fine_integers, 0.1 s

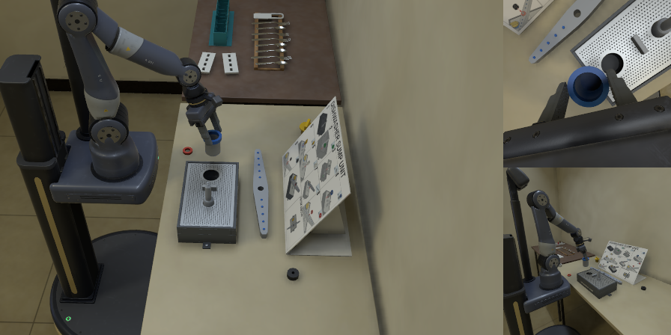R 368 20 187, 32 -12 -94, -37 -93 -1, 57. Base. Camera 482 -1328 1332, 0 73 -69, 100 1 2
36784,2036,18688,29867,-5694,5200,5670,0,0,0

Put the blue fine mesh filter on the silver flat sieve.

36307,-2297,17793,29058,-7788,5098,4710,-7,-3,-5
